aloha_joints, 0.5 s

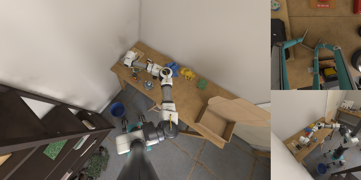R joints 97 24 -101 76 82 -91 -133, 724 -200 14, 2 -27 -96, -100 -9 0, 38, tips 0 -60 201, 6 5 199, -5 6 200. Torso joints 264. Base. Head -14 69. Camera 132 -20 961, 35 -9 -93, -25 -97 0
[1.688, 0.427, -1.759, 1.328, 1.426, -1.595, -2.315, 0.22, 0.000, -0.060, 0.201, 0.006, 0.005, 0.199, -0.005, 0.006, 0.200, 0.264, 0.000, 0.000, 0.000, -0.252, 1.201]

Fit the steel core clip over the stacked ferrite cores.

[1.773, 0.449, -1.791, 1.529, 1.311, -1.684, -1.658, 0.13, 0.000, -0.035, 0.199, -0.001, -0.014, 0.193, -0.003, -0.011, 0.196, 0.263, 0.000, 0.000, 0.000, -0.252, 1.201]
